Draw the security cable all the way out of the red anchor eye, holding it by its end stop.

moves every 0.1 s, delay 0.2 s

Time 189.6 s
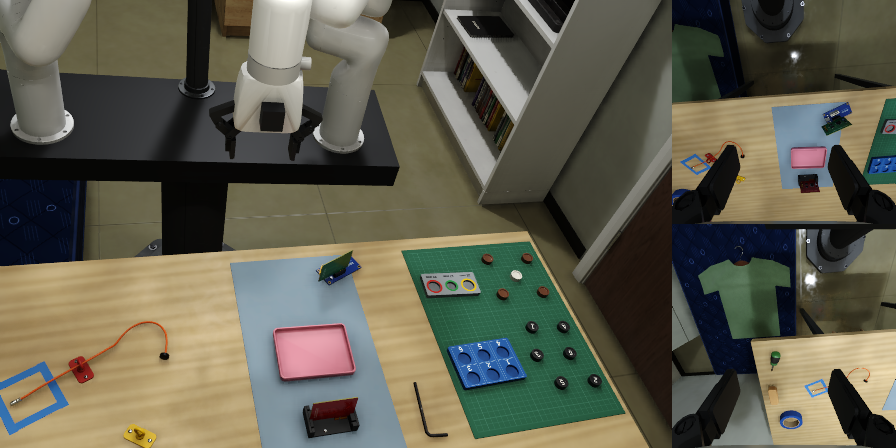C545 R379662435500600500598500518089e412610536 L500671447500600500598500518089e539603546

hold
L498501496
L496503489500501500500
L491507477499502500500
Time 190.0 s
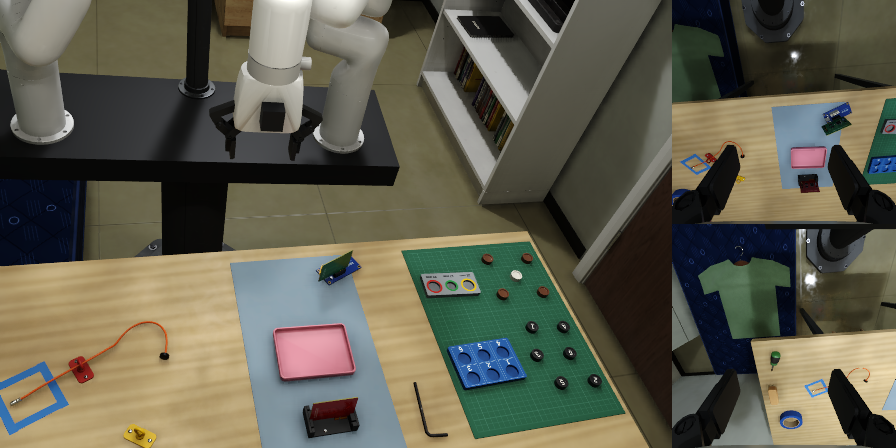C545 R379662435500600500598500518089e412610536 L500671447500600500598500518089e539603546

L486510464498503501500
L483514455498504501500
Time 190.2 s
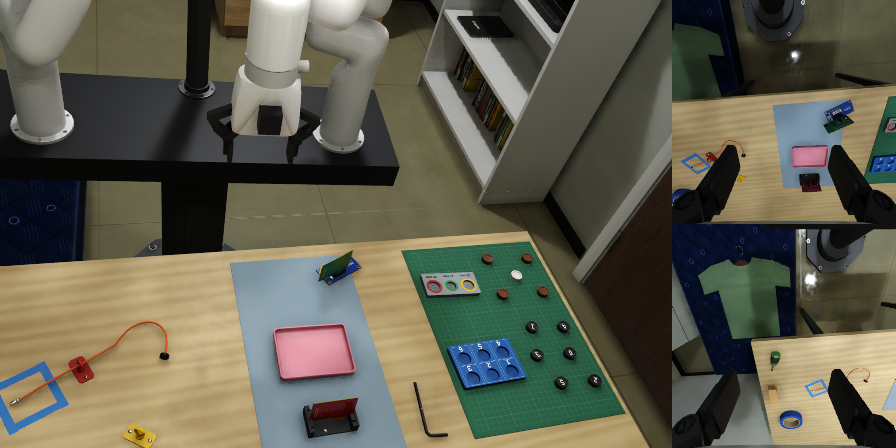C545 R379662435500600500598500518089e412610536 L499672443500600500598500517089e538604542

L482517451498505500500
L481519450498505500500
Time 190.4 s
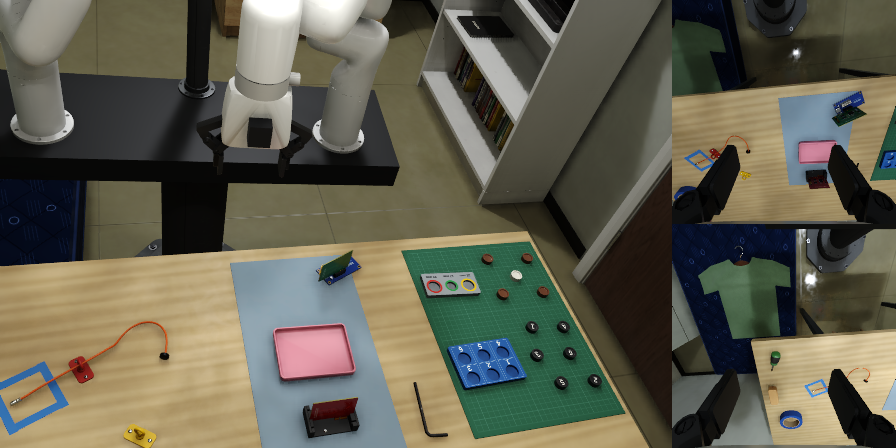C545 R379662435500600500598500518089e412610536 L495675435499600498599501515089e536606534

L480521450497505501500
L482523450497505501500
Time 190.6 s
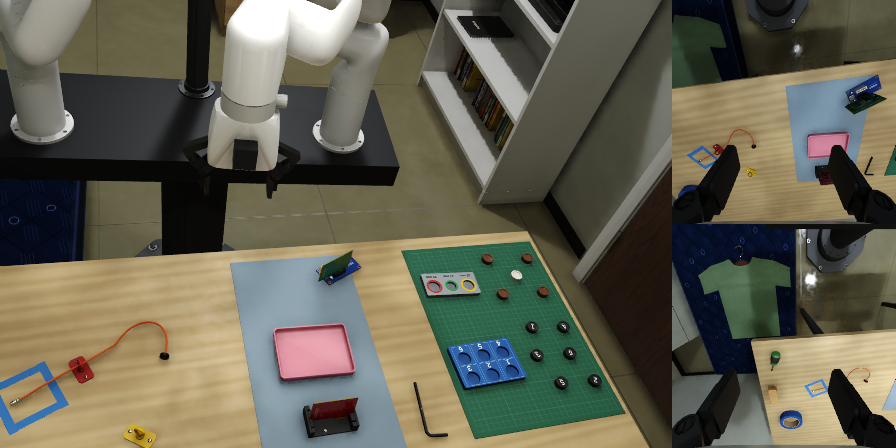C545 R379662435500600500598500518089e412610536 L491678425499600498599501511089e533610525

L483526450497505501500
L482527453497504501500
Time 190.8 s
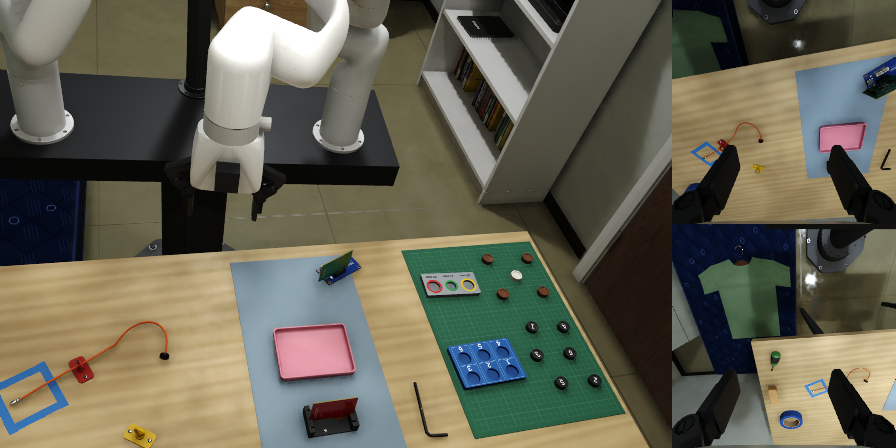C545 R379662435500600500598500518089e412610536 L487683416498600496600502508089e531616516

L483529454497504501500
L483534456497505500500
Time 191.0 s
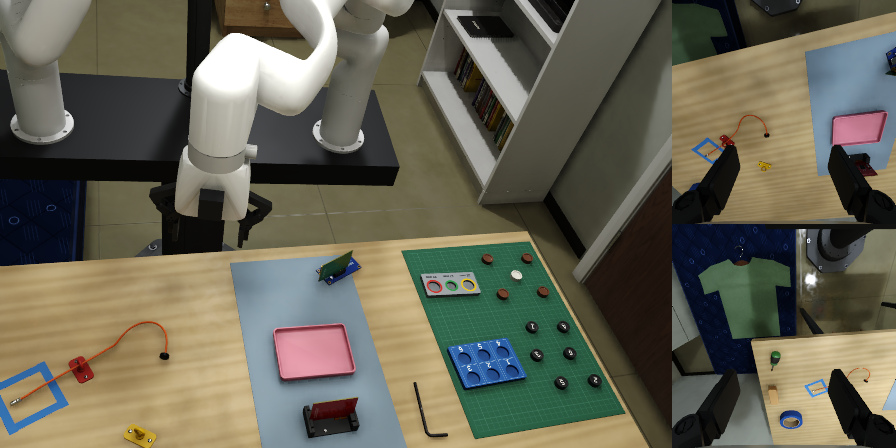C545 R379662435500600500598500518089e412610536 L483688407498600495600503505089e528623508

L484537458497505500500
L487539464497504500500
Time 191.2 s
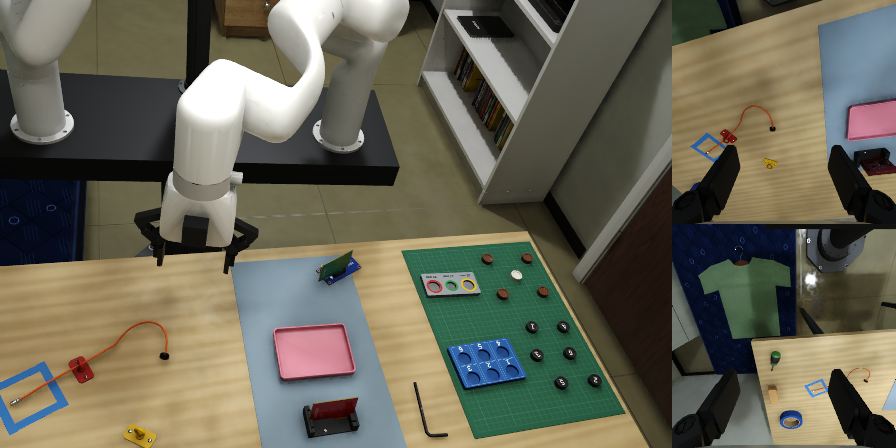C545 R379662435500600500598500518089e412610536 L479694398497600494600503502089e524632500

L490538471497504501500
L493531479
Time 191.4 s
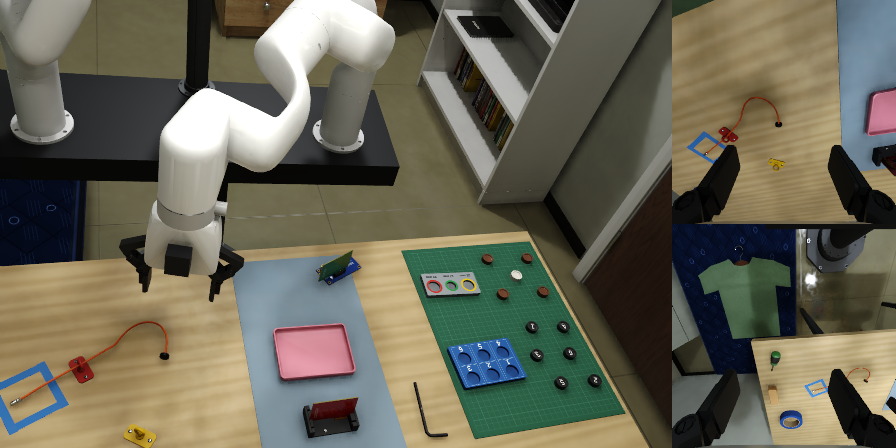C545 R379662435500600500598500518089e412610536 L476701391497600493600503499089e521642494

L495522487498502500500
L498512493
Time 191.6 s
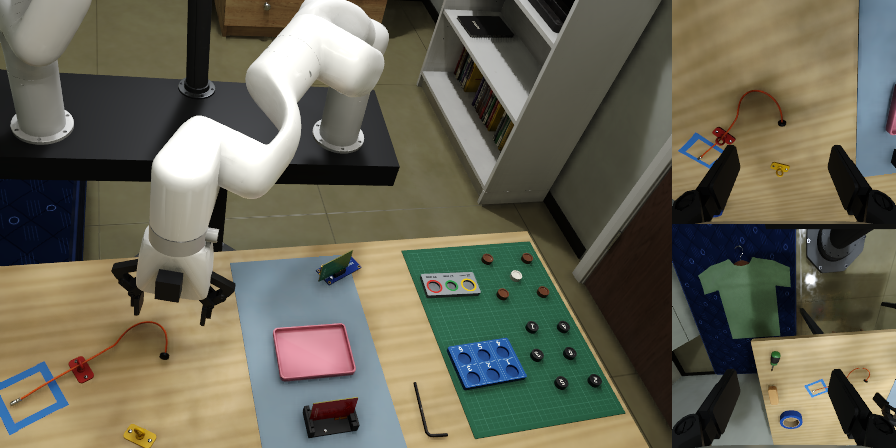C545 R379662435500600500598500518089e412610536 L474708387496600491600504496089e519651491

L499504497499501500500
hold
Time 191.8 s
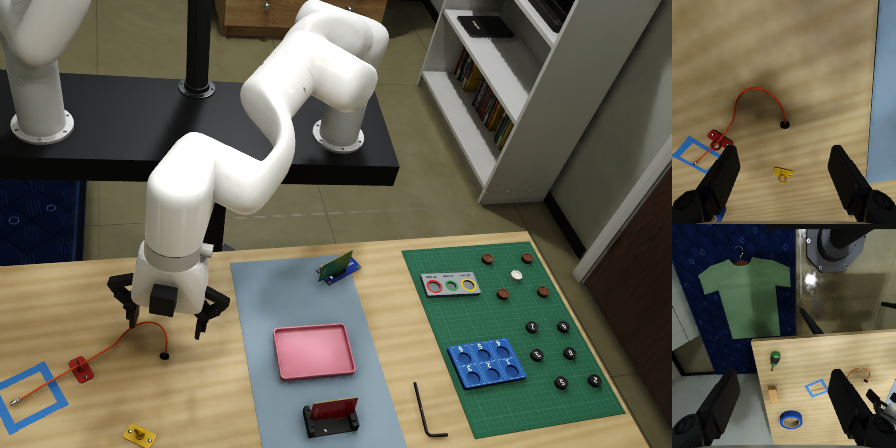C545 R379662435500600500598500518089e412610536 L474711386496599491600503496089e518654490

hold
hold
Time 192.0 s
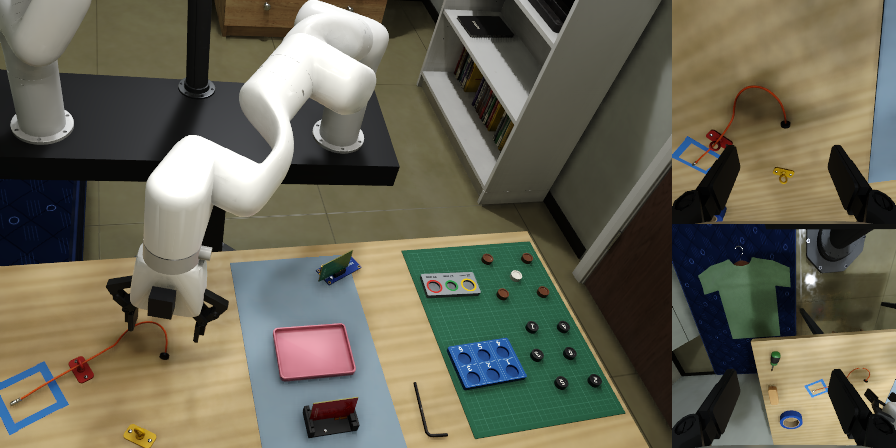C545 R379662435500600500598500518089e412610536 L474711386496599491600503495089e518654490

L500504499500500500460
L501510498500500500460
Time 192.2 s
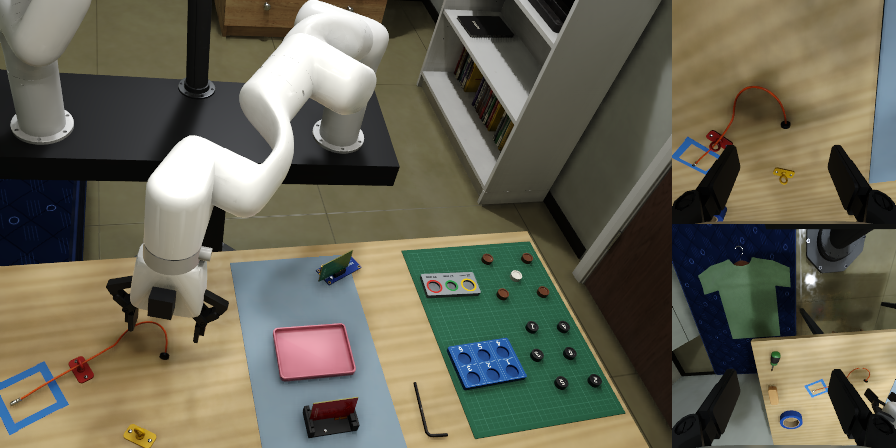C545 R379662435500600500598500518089e412610536 L474711386496599490600503495089e518654490

L501518498500499500460
L501522499500499500467
